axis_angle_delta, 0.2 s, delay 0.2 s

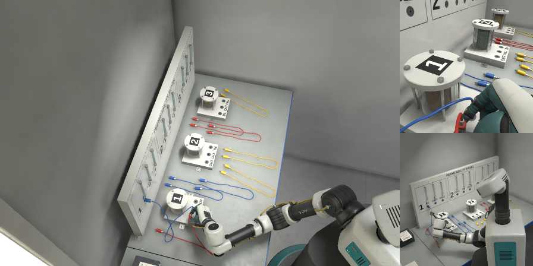R 459 -533 75, 40 -38 -83, -63 -78 6, 3, tips 16 34 125, 16 58 126, 7 45 62, -10 43 56, -22 42 50. Base. Camera 721 25 1762, -26 -46 -85, -86 51 -1

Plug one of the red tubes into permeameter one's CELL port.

position: -0.1 0.1 -1.2; rotation: -0.98 0.22 0.00 2.5; gripper: 0.0; thumb: 0.1 1.7 -0.6; index: 0.3 -1.6 -0.6; middle: 0.0 0.0 0.1; ring: 0.0 0.0 0.0; little: 0.1 0.0 0.0
base: 0.0 0.0 0.0
